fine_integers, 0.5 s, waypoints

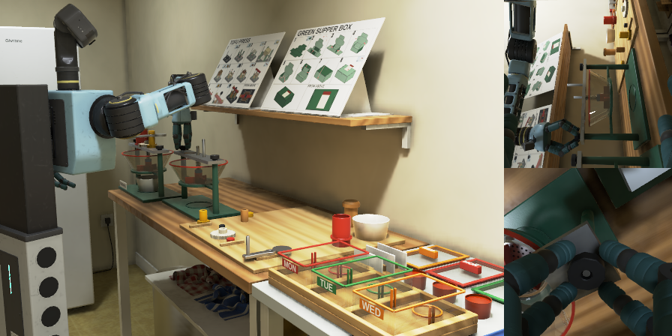R 512 29 211, 0 0 -100, 78 63 0, 16, tips 19 -16 131, 19 16 131, -19 16 131, -19 -17 131. L 164 236 155, 21 -98 3, 3 -3 -100, 112, tips 19 66 131, 19 -66 131, -19 -66 131, -19 66 131. Base. Camera -824 -1454 448, 75 65 -16, 65 -76 -1
51197,2872,21050,13543,28327,-73,1623,1890,-1640,13067,1857,1603,13099,-1857,1596,13112,-1857,-1680,13077,16409,23649,15466,-1955,20631,-21287,11170,1855,6610,13104,1857,-6606,13105,-1857,-6606,13105,-1857,6614,13102,0,0,0

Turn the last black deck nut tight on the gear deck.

51216,2876,21027,12578,28767,-102,0,1891,-794,12867,1857,318,12699,-1857,211,12712,-1857,-514,12692,16421,23658,15461,-1950,20656,-21260,11170,1855,6610,13104,1857,-6606,13105,-1857,-6606,13105,-1857,6614,13101,8,1,1
